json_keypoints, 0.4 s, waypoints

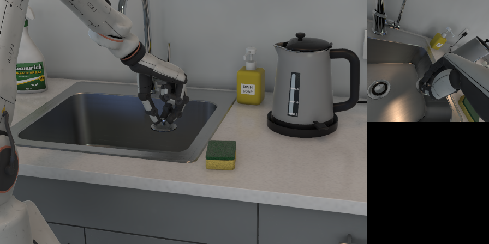R 589 413 943, 1 0 -100, 100 3 1, 9, tips 22 51 176, 33 78 177, 8 83 177, -14 61 79, -31 60 72. Camera -44 -923 1514, 43 82 -37, 88 -47 -3
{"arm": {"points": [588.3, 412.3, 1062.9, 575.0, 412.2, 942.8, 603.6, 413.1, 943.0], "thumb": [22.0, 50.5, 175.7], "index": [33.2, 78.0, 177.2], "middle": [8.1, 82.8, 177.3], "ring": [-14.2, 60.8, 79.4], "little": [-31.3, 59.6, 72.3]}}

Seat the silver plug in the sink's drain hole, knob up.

{"arm": {"points": [552.4, 515.0, 954.5, 542.8, 513.1, 834.5, 562.1, 518.5, 834.5], "thumb": [21.0, 66.5, 170.7], "index": [31.9, 72.4, 175.3], "middle": [8.2, 72.8, 173.3], "ring": [-14.4, 61.3, 79.1], "little": [-30.8, 59.5, 72.4]}}
